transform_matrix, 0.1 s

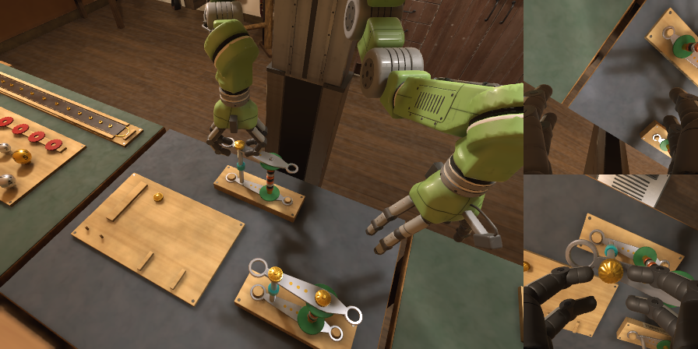R 351 -9 1033, 0 0 -100, -41 91 0, 32, tips 19 -24 131, 18 24 131, -18 24 131, -18 -24 131. L 422 395 1081, 0 0 -100, 59 -81 0, 126, tips 18 74 147, 18 -74 147, -18 -74 147, -18 74 147. Base. Camera 768 258 1540, -57 -28 -77, -45 89 1
right matrix: -0.912 -0.411 0.003 0.351 -0.411 0.912 -0.001 -0.009 -0.003 -0.002 -1.000 1.033; gripper: 0.032; thumb: 0.019 -0.024 0.131; index: 0.018 0.024 0.131; middle: -0.018 0.024 0.131; ring: -0.018 -0.024 0.131
left matrix: 0.807 0.590 -0.001 0.422 0.590 -0.807 -0.001 0.395 -0.002 0.000 -1.000 1.081; gripper: 0.126; thumb: 0.018 0.074 0.147; index: 0.018 -0.074 0.147; middle: -0.018 -0.074 0.147; ring: -0.018 0.074 0.147
base: 0.000 0.000 0.000

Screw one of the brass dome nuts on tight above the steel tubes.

right matrix: -0.613 -0.790 0.003 0.346 -0.790 0.613 0.000 -0.003 -0.001 -0.002 -1.000 1.033; thumb: 0.018 -0.025 0.131
